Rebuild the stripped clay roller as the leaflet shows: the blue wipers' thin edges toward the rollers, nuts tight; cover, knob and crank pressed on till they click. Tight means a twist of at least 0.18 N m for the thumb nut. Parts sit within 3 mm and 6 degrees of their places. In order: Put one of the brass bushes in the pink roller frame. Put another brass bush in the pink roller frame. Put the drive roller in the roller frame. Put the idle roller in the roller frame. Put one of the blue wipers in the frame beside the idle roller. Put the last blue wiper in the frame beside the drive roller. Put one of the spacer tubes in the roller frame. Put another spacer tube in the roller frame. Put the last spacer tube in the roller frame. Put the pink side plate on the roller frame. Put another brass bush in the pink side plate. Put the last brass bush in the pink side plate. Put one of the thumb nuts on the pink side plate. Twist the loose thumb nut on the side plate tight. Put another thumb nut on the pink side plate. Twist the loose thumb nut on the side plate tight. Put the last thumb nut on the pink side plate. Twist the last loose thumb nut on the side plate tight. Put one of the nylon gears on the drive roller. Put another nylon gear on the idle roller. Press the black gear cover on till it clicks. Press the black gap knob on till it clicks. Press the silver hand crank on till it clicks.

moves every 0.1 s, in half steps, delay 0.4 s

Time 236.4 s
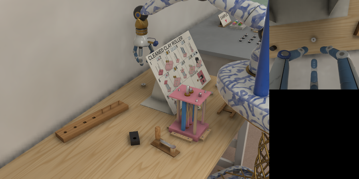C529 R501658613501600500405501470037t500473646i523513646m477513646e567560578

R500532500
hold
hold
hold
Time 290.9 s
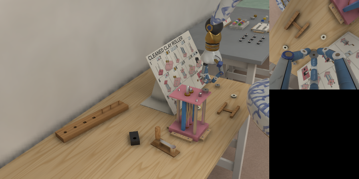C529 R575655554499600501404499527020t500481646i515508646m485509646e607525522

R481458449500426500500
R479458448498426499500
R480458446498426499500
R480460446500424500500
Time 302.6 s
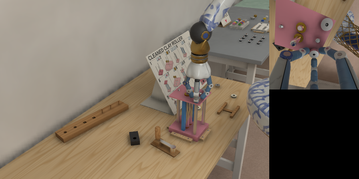C529 R549643496500600500576500435028t500478646i519511646m481511646e603520506

Rt500509496i488493494m513493494
R500498500499508502500i488493494m513493494
R500498500499548502500
R500500500500592500500i488494494m512493494
R500500500501612498500t500509496i487494493m512492493
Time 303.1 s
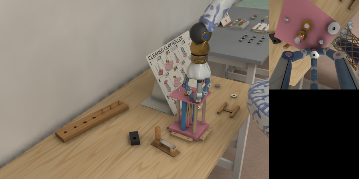C529 R549643496501600500583500444021t500482646i516509646m484509646e603520507

R500498500500616500500t500510495i485493492m514491492
R500500500500616500500t500512495i483492491m516490491
R500500500498614499500t500513494i482492490m516489490
R500500500498614499500e496496466
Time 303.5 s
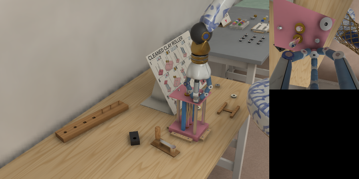C529 R549643496500600500559500419020t500482645i516508646m485509646e603519504

R500500500500616500500
R500500500500616500500
R500500500498616499500
R500500500498614499500
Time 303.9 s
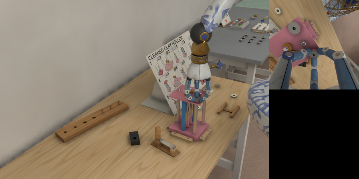C529 R549643496500600500475500403019t500482645i516508645m485509646e602518498

R500500500500614500500
R500500500500614500500
R500500500498616499500
R500500500498614499500
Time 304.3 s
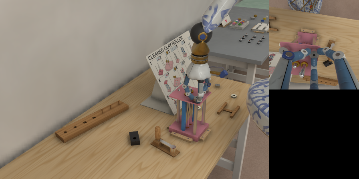C529 R549643496500600500409500458019t500482645i515508645m485509646e601517491

R500500500499614497500
R501500498501614498500
R501502498500616500500e494502465
R501502498500616500500
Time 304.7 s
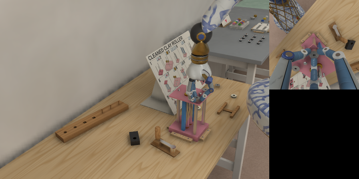C529 R549643496500600500409500542019t500482645i515508645m485509646e600517486

R501502498499614497500
R501502498499614497500
R501502498500614500500
R501502498500614500500
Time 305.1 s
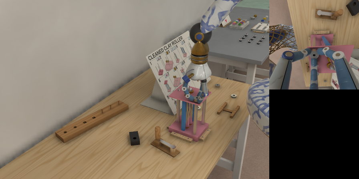C529 R549643496500600500475500597019t500483645i515508645m485509646e599518480

R501502498501606498500
R501502498501566498500
R501502498500524500500
hold
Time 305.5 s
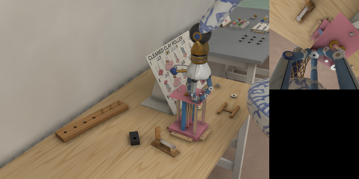C529 R549643496500600500558500581019t500483645i516508645m485509646e598519473

hold
R501502498501496498500t500506498i490496496m509495496
R500500500501486498500t500499500i499500500m501500500
R500498500500448500500i501500500m499500500
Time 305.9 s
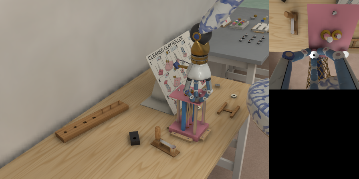C529 R549643496499600500591500542019t500483645i516508645m485509645e597519469

R500494500499406502500t500498500i501500500m499501500
R500490500499388502500i501500499m499501499
R500488500500384500500
R500492500500386500500
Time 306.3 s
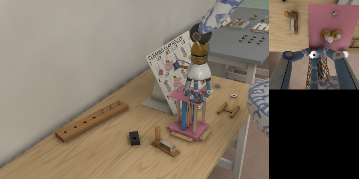C529 R549643496500600501589500545021t500482646i516509646m484509646e597520469

R500498500500386500500i501500500m499501500
R500500500499386502500t500498500i501501501m499501501
R500498500499386502500i502501501m498501501e506498520
R501498503502386501500t500498501
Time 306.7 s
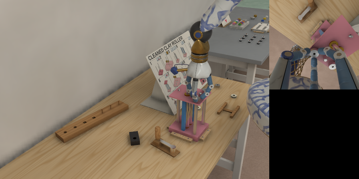C529 R549641496500600500532500595024t500480646i517510645m483510645e600517476

R500500500502384501500
R500500500500386500500
R500500500500388500500
R500500500500386500500
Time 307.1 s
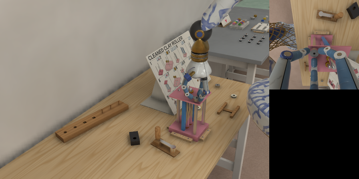C529 R549641496500600500448500586027t500479646i518510646m482511646e601517481

R500500500500386500500
R499498502500386500500
R500498500500386500500
R500500500500388500500
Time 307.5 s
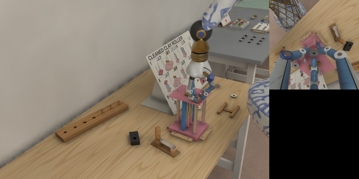C529 R549641496500600500401500515028t500478647i519511646m481511646e602516486

R500500500500386500500
R502500501500386500500
R502500501502386501500
R500504500502386501500e500504522
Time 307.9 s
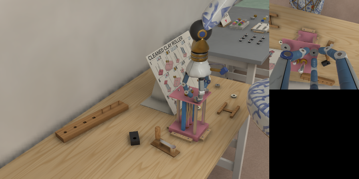C529 R549641496500600500425500434029t500478647i519511646m481511646e603516492

R500508500500388500500
R500510500500386500500
R499508502500392500500t500503500i498500501m501499501
R500506500500432500500t500505500i496498501m503498501
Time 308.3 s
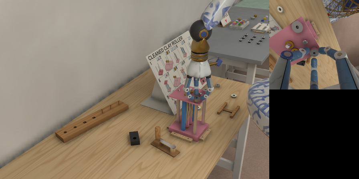C529 R549641496500600500502500400029t500478647i519511646m481511646e604517498

R500502500499474502500i496498500m504498500
Rt500503499i496498498m504498498
Rt500506497i492495496m509495496
Ri492495496
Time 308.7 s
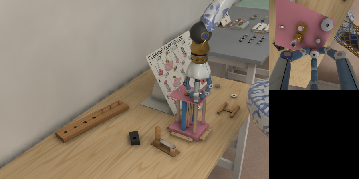C529 R549643496500600500576500435028t500478647i519511646m481511646e603519504

Rt500507496i491495495m510494495
R500500500500508500500t500509496i488494494m512493494
R500500500500548500500
R500498500500592500500t500511495i486492492m514492492
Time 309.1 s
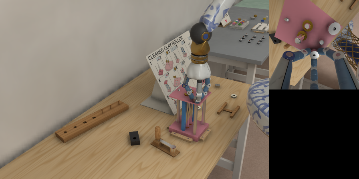C529 R549643496500600500583500445021t500482646i516509646m483510647e603520506

R500498500500612500500i485492492m515491492
R500500500498616499500
R500500500498616499500e492494464
R500498500500616500500
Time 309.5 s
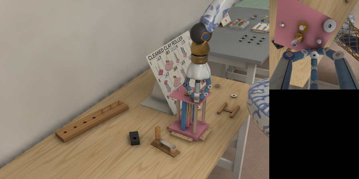C529 R549643496500600500567500426020t500483646i516509646m484509646e603519504

R498498499500616500500
R498500499498614499500
R498500499498614499500
R498500499499614497500
